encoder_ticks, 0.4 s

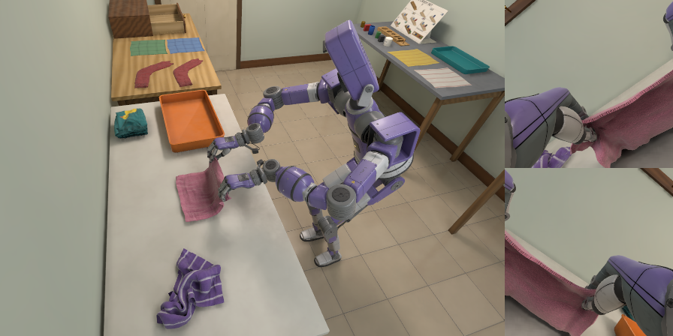R joints 96 36 -77 99 0 -61 80, 689 -103 104, 57 0 -82, 82 0 57, 0, tips 14 43 124, 22 53 126, 2 51 125, -13 47 121. L joints 108 37 -93 99 3 -62 91, 689 101 104, 57 0 -82, -82 0 -57, 0, tips 15 -43 125, 21 -55 126, 3 -50 126, -13 -47 121. Torso joints 343. Base. Camera 836 856 1034, -23 -66 -71, -96 28 5
3145,2463,1168,3171,2049,1350,2956,0,14,43,124,22,53,126,2,51,125,-13,47,121,3274,2464,995,3169,2082,1340,3080,0,15,-43,125,21,-55,126,3,-50,126,-13,-47,121,343,0,0,2048

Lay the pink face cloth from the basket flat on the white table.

3120,2479,1150,3209,2006,1334,2993,0,19,77,106,19,29,115,5,41,120,-13,46,121,3253,2481,975,3208,2035,1323,3116,0,20,-79,107,19,-31,116,5,-38,120,-13,-47,121,344,0,0,2048
